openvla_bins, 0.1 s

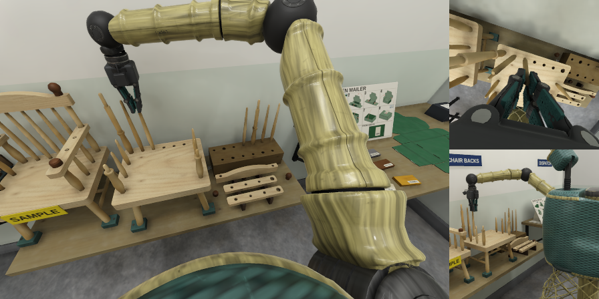R -328 -162 633, -1 72 69, 97 -16 18, 9. Base. Head -24 43. Camera 780, 0 -73 -68

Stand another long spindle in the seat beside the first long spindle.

127 129 128 128 128 128 0 128 128 128 128 128
